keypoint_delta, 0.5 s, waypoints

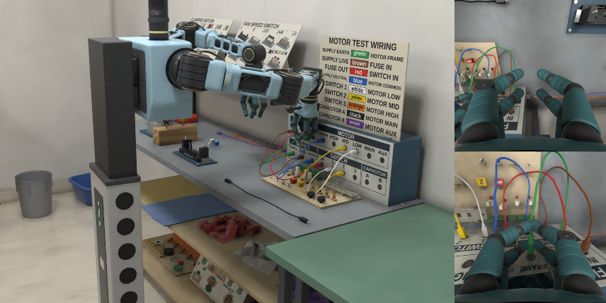R 275 483 1899, -8 99 12, -53 -14 84, 0, tips 18 -4 130, 19 6 130, -19 12 131, -19 -9 131. L 100 419 1998, 0 100 0, -51 0 86, 19, tips 18 18 131, 19 -18 131, -19 -18 131, -19 18 131. Base. Camera 1437, 0 27 96, 100 -1 0

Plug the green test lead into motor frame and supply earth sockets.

R506500503499500501500500501t500523485i500465473m500461472r500538472 L500500500497500503502500495t500500500i500500500m500500500r500500500 B500500500
